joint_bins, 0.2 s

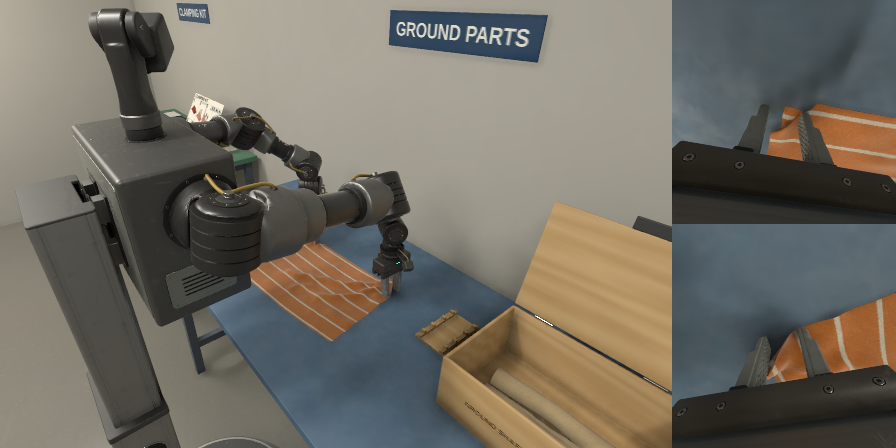R joints 81 -5 -127 48 -59 14 61, 605 -93 20, 0 -5 -100, -100 2 0, 36. L joints 83 23 -125 65 -53 9 -44, 596 298 19, 0 0 -100, -2 -100 0, 36. Torso joints 863. Base. Camera -119 -760 803, 53 69 -49, 79 -62 -1

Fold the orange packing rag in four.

131 129 130 131 126 128 129 83 131 130 129 131 126 128 128 84 128 128 128 128
